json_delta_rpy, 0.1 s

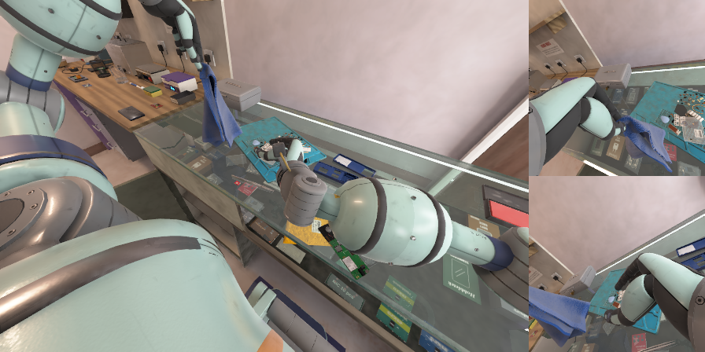R 410 270 140, 14 93 -33, 99 -16 -1, 24, tips 15 20 124, 15 75 126, 7 43 74, -10 40 66. L 407 471 298, 9 -12 -99, -80 -61 0, 0, tips 17 -39 124, 16 -56 124, 6 -45 63, -10 -44 55. Camera 111 49 416, 55 42 -72, 60 -80 -1

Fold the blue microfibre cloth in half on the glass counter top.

{"right": {"position": {"x": -0.1, "y": -0.3, "z": -0.3}, "rotation": {"roll": 0.2, "pitch": -0.1, "yaw": 0.0}}, "left": {"position": {"x": -0.9, "y": -1.9, "z": 2.1}, "rotation": {"roll": 0.0, "pitch": 0.0, "yaw": 2.9}}}
